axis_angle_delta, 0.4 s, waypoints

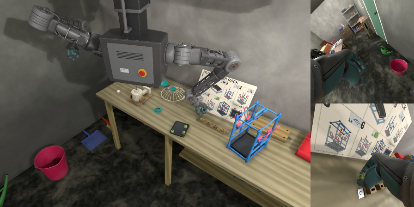R 227 -388 25, -10 -6 -99, 52 -86 0, 6, tips 16 31 124, 17 59 125, 6 45 63, -10 43 56. L 113 522 453, -1 1 -100, 95 -30 -1, 26, tips 15 -26 124, 24 -68 126, 6 -67 125, -10 -40 66. Base. Camera -968 -420 1078, 74 25 -63, 29 -96 -3

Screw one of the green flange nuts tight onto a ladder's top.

right position: 0.0 0.0 0.1; rotation: 0.28 -0.40 -0.87 4.1; gripper: 0.0; thumb: 0.2 1.1 -0.3; index: 0.1 -0.8 -0.3; middle: 0.0 0.0 0.0; ring: 0.0 0.0 0.0
left position: 0.0 0.0 0.0; gripper: 2.7; thumb: 0.0 0.1 0.0; index: 0.0 -0.1 0.0; middle: 0.0 -0.1 0.0; ring: 0.0 0.0 0.0
base: 0.0 0.0 0.0
